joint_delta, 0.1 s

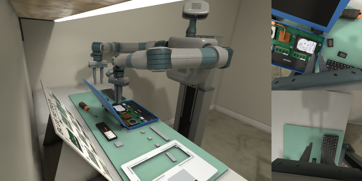R joints 80 64 -78 111 -93 95 -42, 547 -390 103, 0 0 -100, -100 3 0, 38. L joints 91 0 -101 93 90 -79 -60, 514 -128 46, 0 0 -100, 45 -89 0, 13. Torso joints 674. Base. Camera 955 699 462, -54 -77 -34, -83 55 6

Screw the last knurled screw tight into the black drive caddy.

R494500506500498502500500 L502499495499502505854500 T501 B500500500
